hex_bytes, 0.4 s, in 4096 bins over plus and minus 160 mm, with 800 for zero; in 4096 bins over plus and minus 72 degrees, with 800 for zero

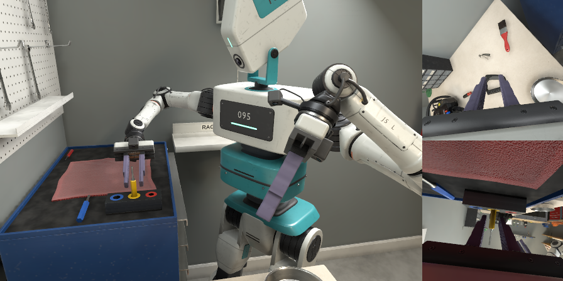R -232 403 809, 18 37 -91, 98 -1 19, 32. L 95 274 439, -49 79 -37, 17 51 84, 32. Base. Camera 477, 0 32 95, 100 -1 0

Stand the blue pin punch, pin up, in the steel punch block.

79B4DE74480691F7FFC98800800800800800800BF5800800800
